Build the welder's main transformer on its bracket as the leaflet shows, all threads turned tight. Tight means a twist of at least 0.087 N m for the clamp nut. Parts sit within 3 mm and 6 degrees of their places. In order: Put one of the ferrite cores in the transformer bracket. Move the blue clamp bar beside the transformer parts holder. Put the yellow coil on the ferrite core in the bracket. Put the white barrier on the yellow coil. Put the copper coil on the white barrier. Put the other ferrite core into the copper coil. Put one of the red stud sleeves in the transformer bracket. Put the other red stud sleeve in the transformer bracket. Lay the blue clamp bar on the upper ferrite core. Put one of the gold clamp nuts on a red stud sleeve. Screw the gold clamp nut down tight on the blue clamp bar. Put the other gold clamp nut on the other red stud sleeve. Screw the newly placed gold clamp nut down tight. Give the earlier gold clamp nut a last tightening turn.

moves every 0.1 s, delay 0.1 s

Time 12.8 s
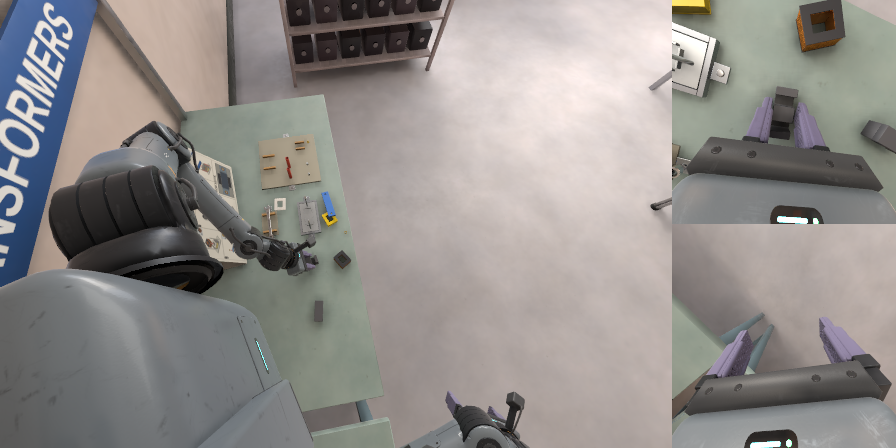C569 R585700201509597521594499467094e499653175 L477729301537592513532500405027e406616334 E562569

hold
hold
L500494500500500500490
L500486501500499500500
L500475506500495500500
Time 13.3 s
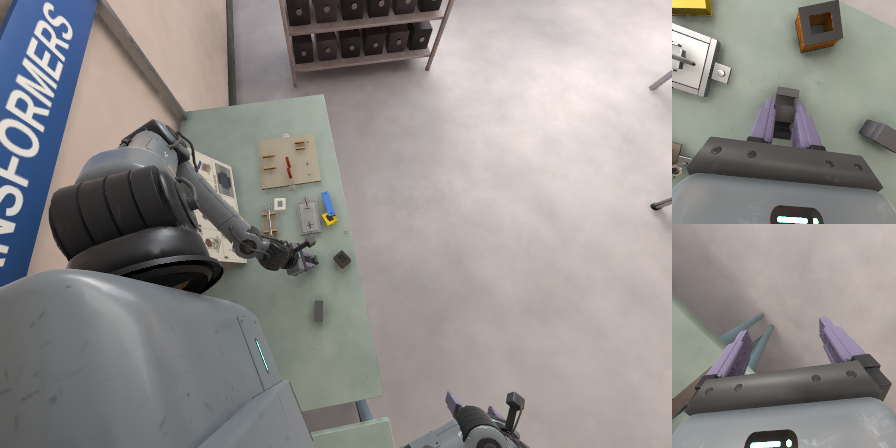C569 R585700201509597521594499467094e499653175 L477726301537592513533500406027e405614335 E562569

L501465512500490500500
L500460522500482500500
L499461532500474500500
L498465537500468500500
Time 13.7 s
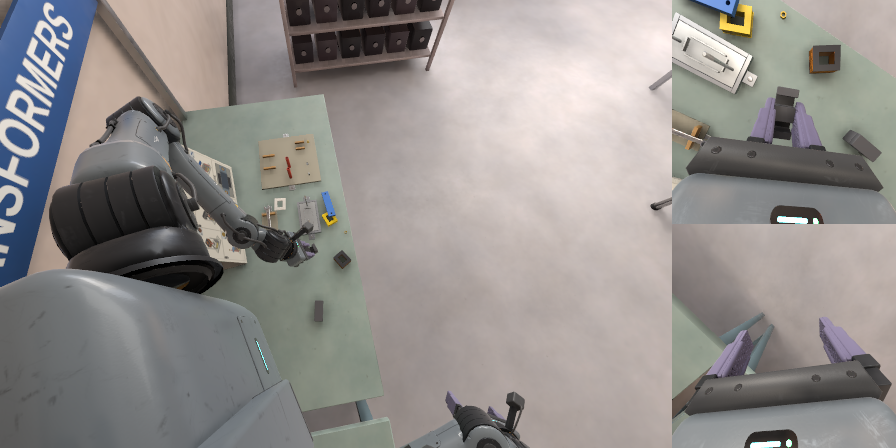C569 R585700201509597521594499467094e499653175 L476710310532592522557500418027e404603342 E562569

L499470539500466500500
L499477534500470500500
L499483528500475500500e503491504
L498487524500477500500
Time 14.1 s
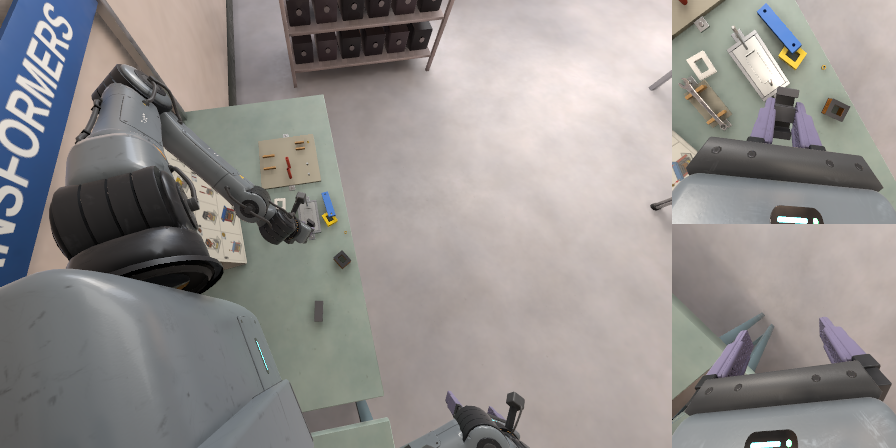C569 R585700201509597521594499467094e499653175 L476699325519592534587500451027e405594346 E562569

L497490525500476501500
L498494529501474501500
L498499530501473500500
L497511527500474500500
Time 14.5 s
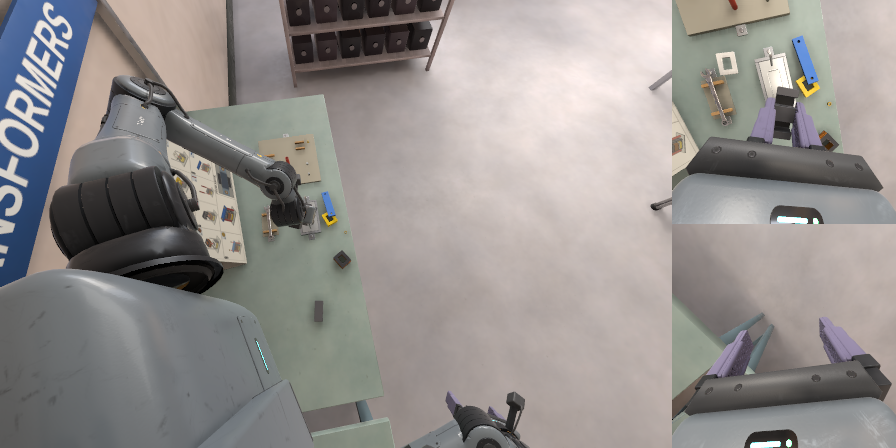C569 R585700201509597521594499467094e499653175 L475696337505592539599500487027e407601344 E562569

L497524524500477501500
L498533517500483501500
L499536510500489500500
L499537506500494499500
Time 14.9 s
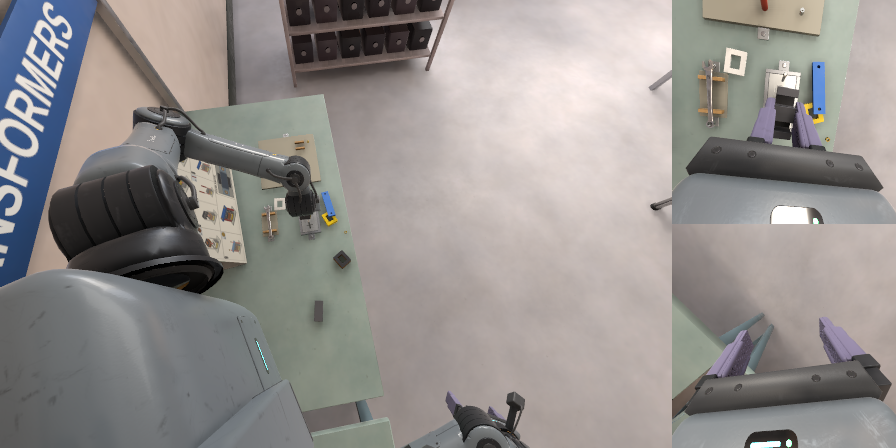C569 R585700201509597521594499467094e499653175 L474709345494592539599501514027e410613339 E562569

L499537503500497499500
L500529501
L500520499500500500500
L500510500
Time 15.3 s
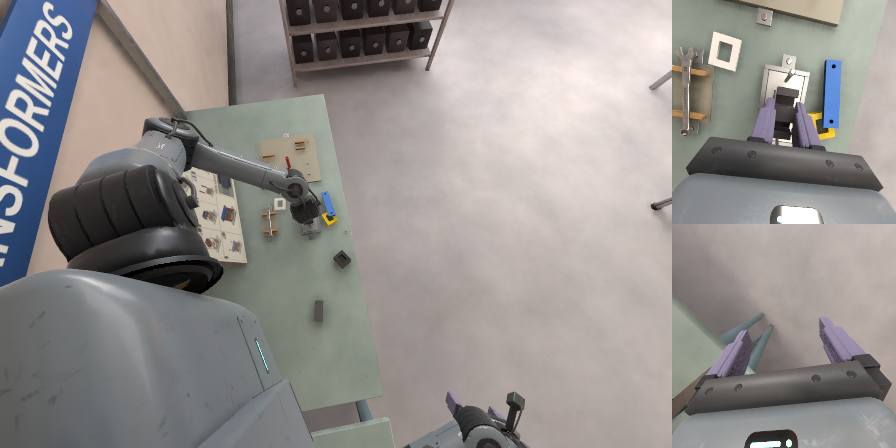C569 R585700201509597521594499467094e499653175 L474722346493592539599500517027e412616337 E562569

L500503499
hold
hold
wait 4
L499501501
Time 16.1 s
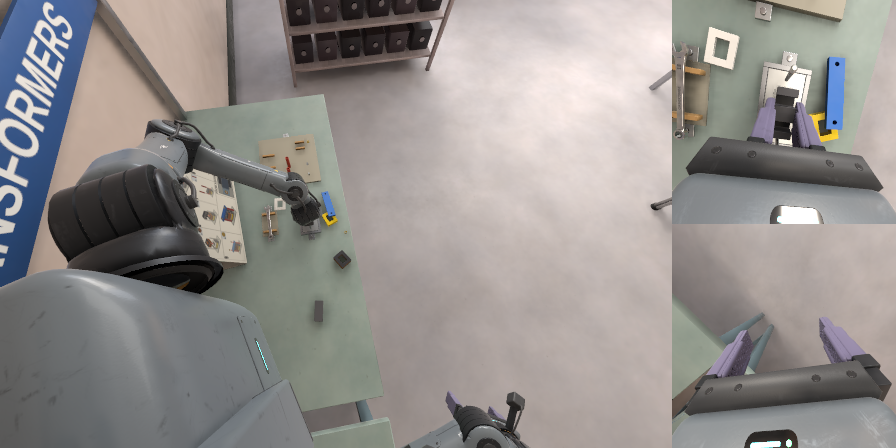C569 R585700201509597521594499467094e499653175 L474722346493592539599500517027e412616337 E562569

L499503501
L499504500
L500505500
L500504500
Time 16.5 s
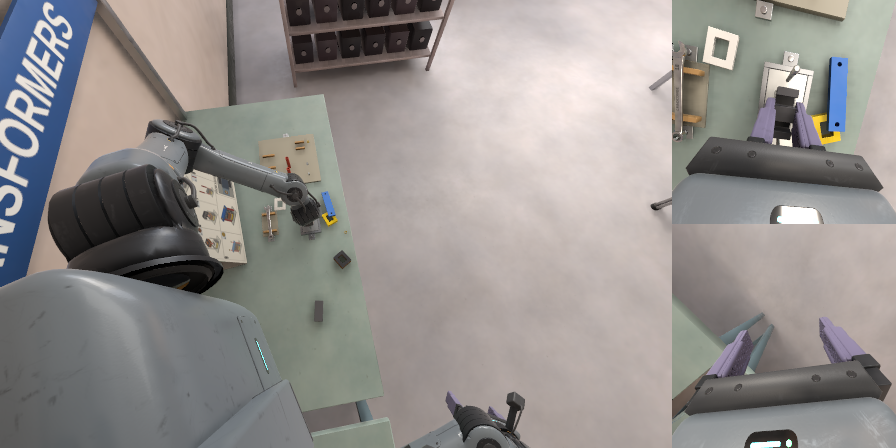C569 R585700201509597521594499467094e499653175 L473724346493592539599501517027e412617337 E562569

L501503500
L501502500
L500502500
L500502500
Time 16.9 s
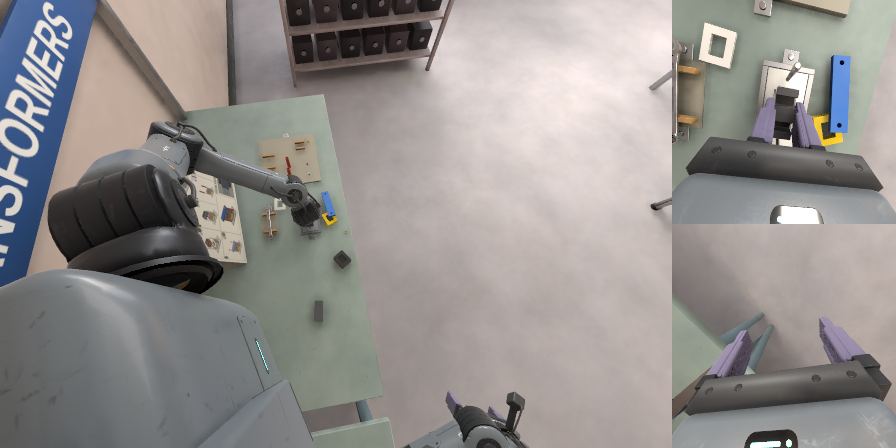C569 R585700201509597521594499467094e499653175 L473726346493592539599501517027e413617337 E562569

L500502500
hold
hold
L500500500
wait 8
L500500500500500500511
hold
hold
hold
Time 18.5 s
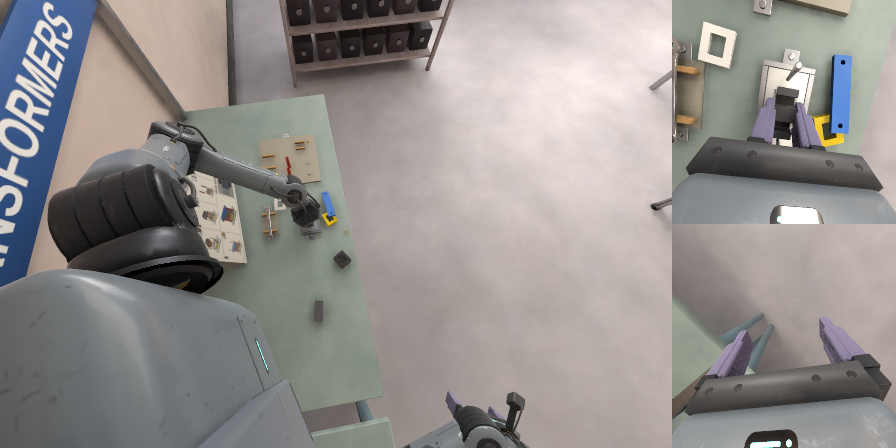C569 R585700201509597521594499467094e499653175 L473726346493592539599500517027e413617337 E562569

hold
hold
L500498500
L500493500
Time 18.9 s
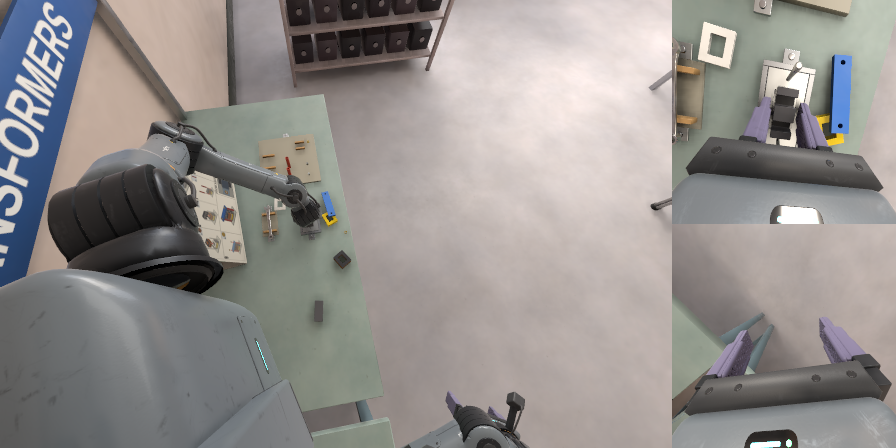C569 R585700201509597521594499467094e499653175 L473726346493592539599500517038e413617337 E562569

L500483500
L501471501500499500500
L506464505499498500500
L515463512498498500500
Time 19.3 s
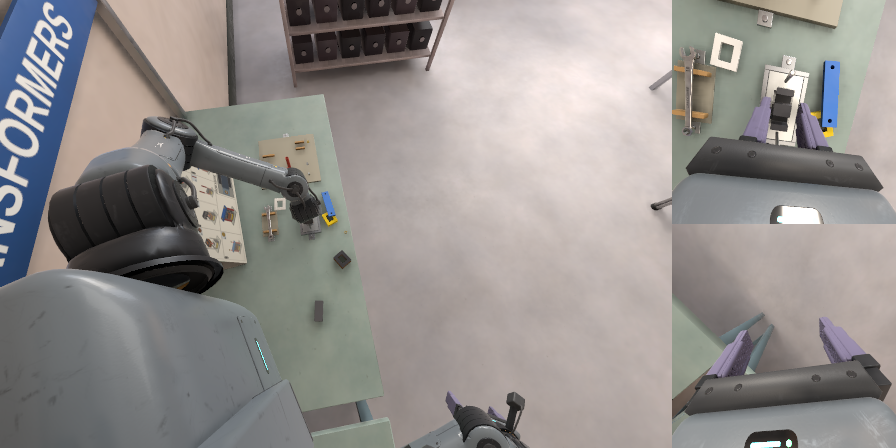C569 R585700201509597521594499467094e499653175 L475714347493592538598500518038e411615338 E562569

L524471518498496500510
L531483523498495500500
L532499523497495501500
L526515519498495501500
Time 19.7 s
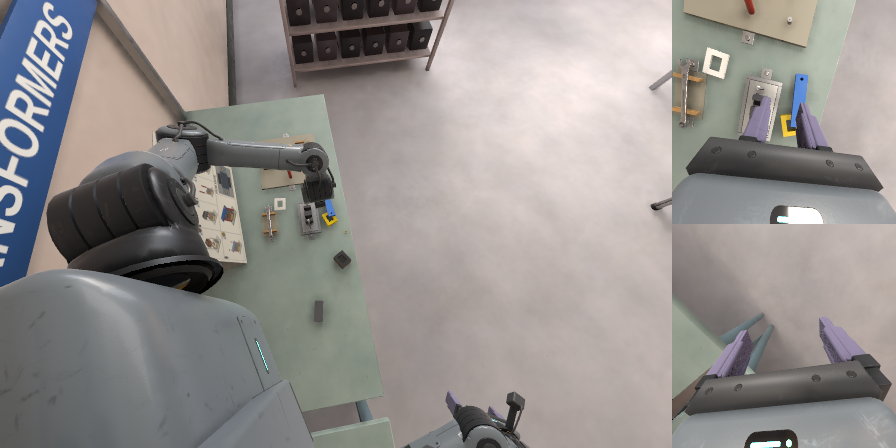C569 R585700201509597521594499467094e499653175 L487707356491593534597501524046e421621337 E562569

L517526512499497500500
L508532506
L503531503500499500500
L501522502
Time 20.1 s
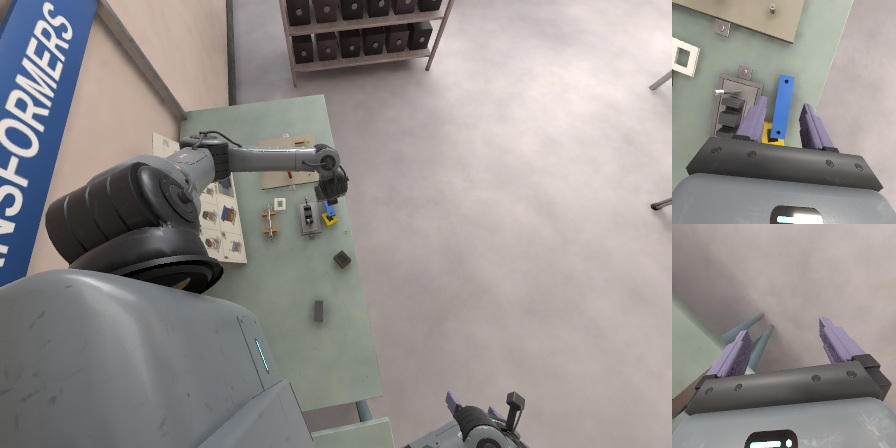C569 R585700201509597521594499467094e499653175 L492719360489594533596502527048e427626335 E562569

L501513500
hold
L499501500
hold
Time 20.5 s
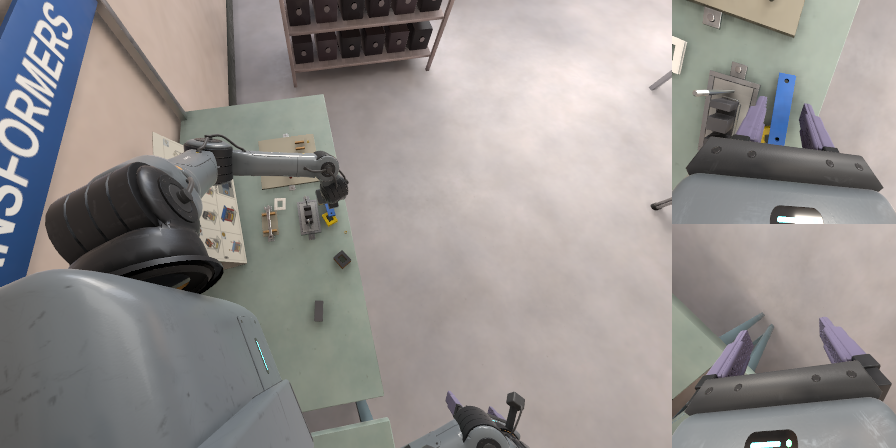C569 R585700201509597521594499467094e499653175 L492723360489594533596502528048e428626335 E562569

hold
hold
L500503500
L500507500
L500511499
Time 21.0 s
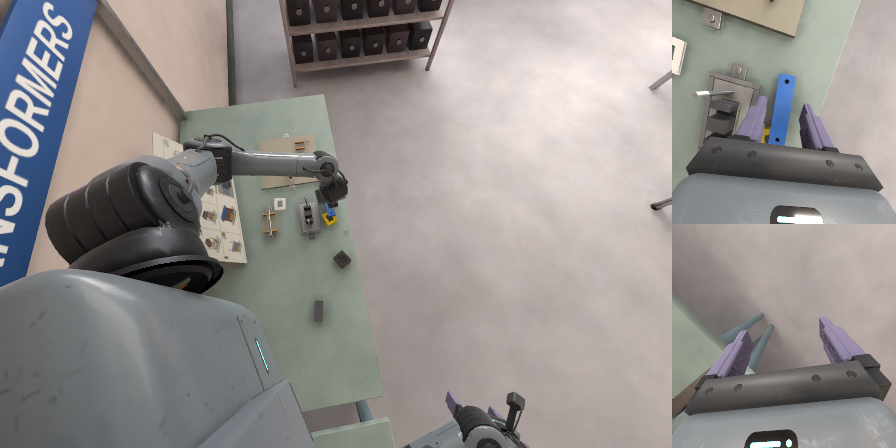C569 R585700201509597521594499467094e499653175 L492723360489594533596501528048e428627335 E562569

L500513499500501500500
L500512499
L499508500
L499504500
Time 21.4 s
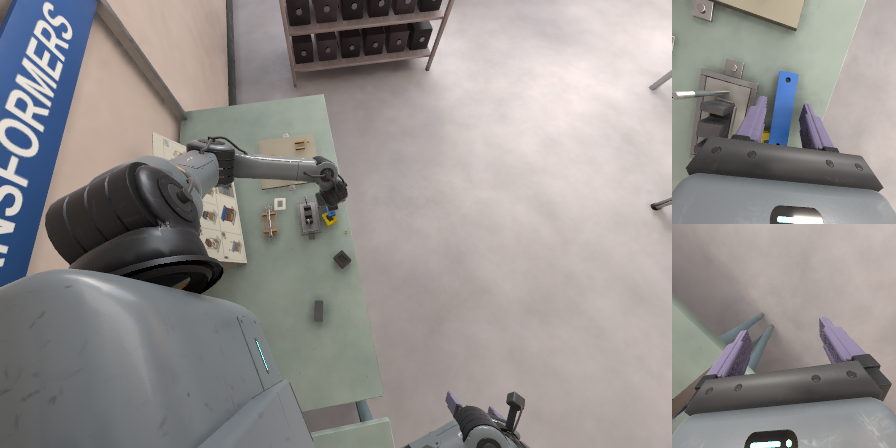C569 R585700201509597521594499467094e499653175 L492729360489594533596502527048e429627334 E562569

L500501500
hold
hold
L500500500500500500474
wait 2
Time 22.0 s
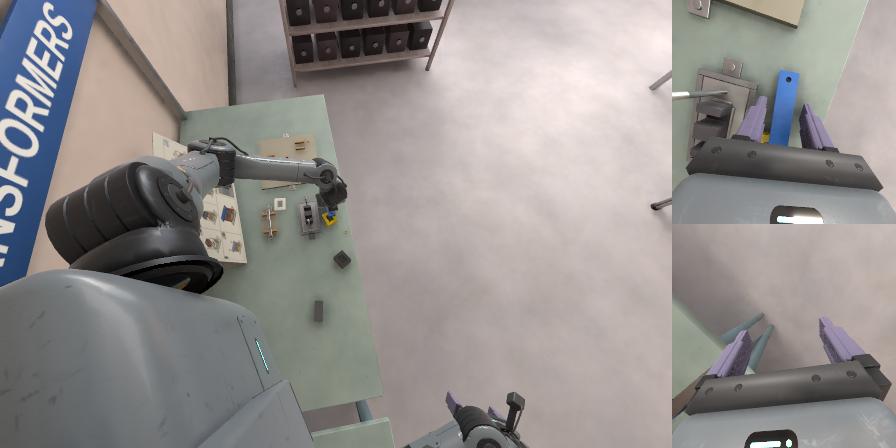C569 R585700201509597521594499467094e499653175 L492729360489594533596502527048e429627334 E562569

hold
hold
hold
hold
L500500500500500500493
hold
L500500500500500500504
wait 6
L500493500
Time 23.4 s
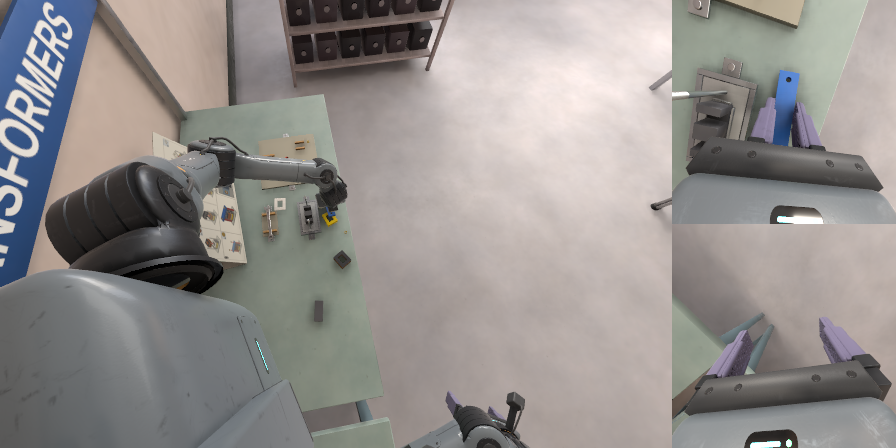C569 R585700201509597521594499467094e499653175 L492729360489594533596501527026e429627334 E562569

L500487503501501500500
L501487515505503501500
L503491525508505501500
L505500528509506501500
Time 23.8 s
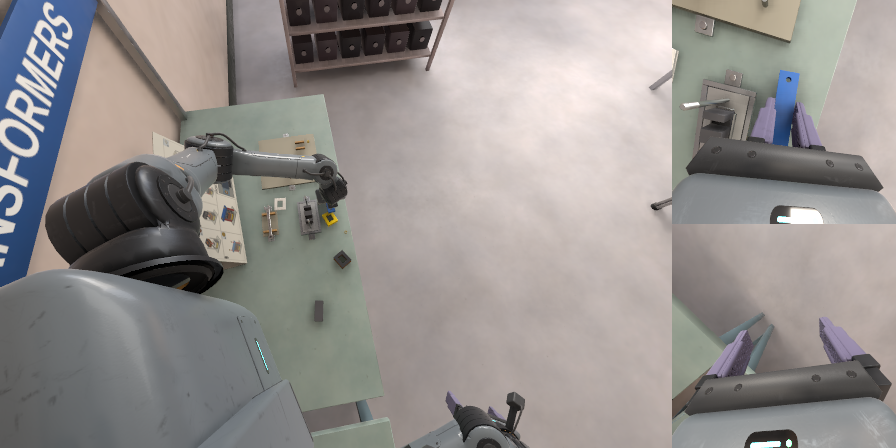C569 R585700201509597521594499467094e499653175 L492724366490591539597501523026e428625337 E562569

L504508526509506501500
L502513516506504501500
L501513507503502500500
L501508502
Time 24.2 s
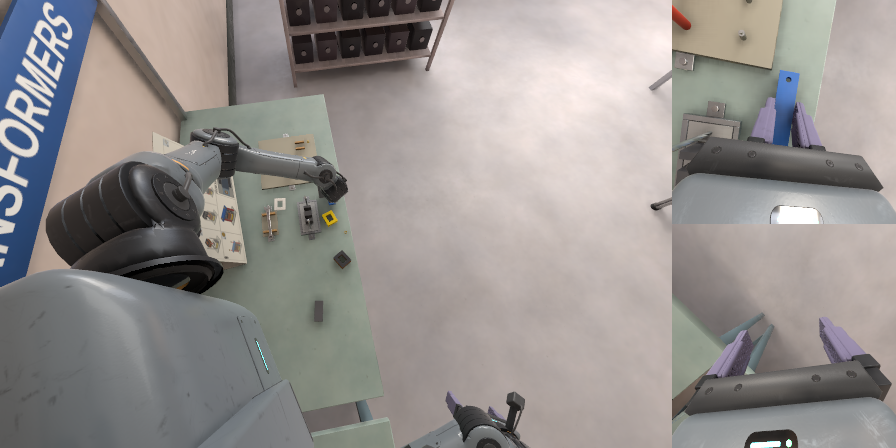C569 R585700201509597521594499467094e499653175 L493729373491587548599500517026e432624338 E562569

hold
hold
hold
L500501500
L500502500
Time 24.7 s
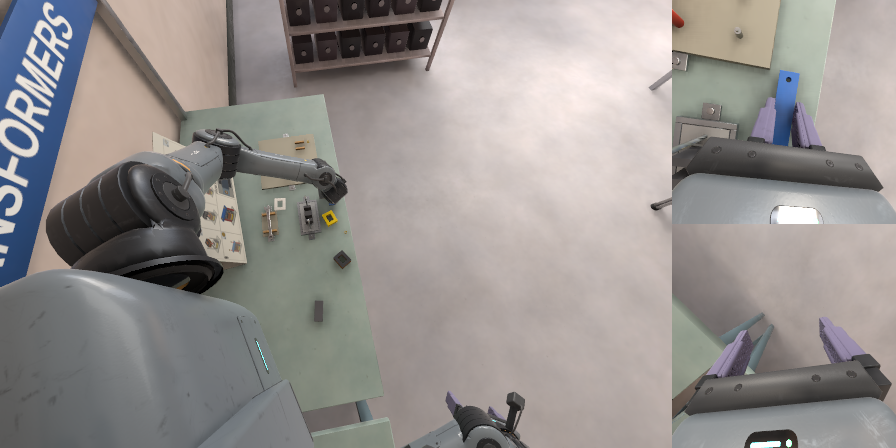C569 R585700201509597521594499467094e499653175 L493730373492587548599500517026e432624338 E562569

L500503499
L500503500
L500502500
L500502500
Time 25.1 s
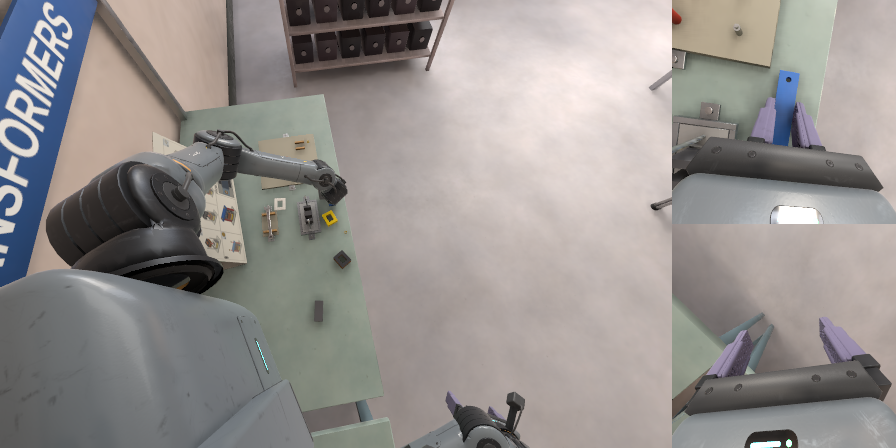C569 R585700201509597521594499467094e499653175 L493731373492587548599500517026e432625338 E562569

hold
L500500500
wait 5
L500500500500500500513
hold
hold
hold
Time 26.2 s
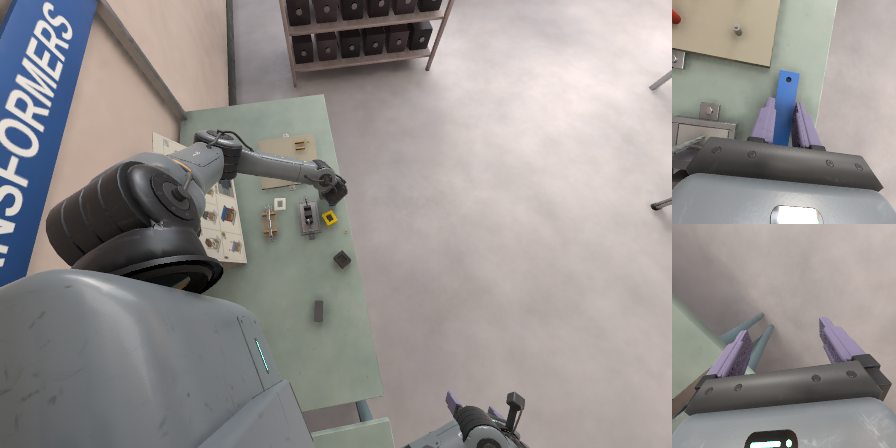C569 R585700201509597521594499467094e499653175 L493731373492587548599500517031e432625338 E562569

hold
hold
hold
L500495500
L500488500
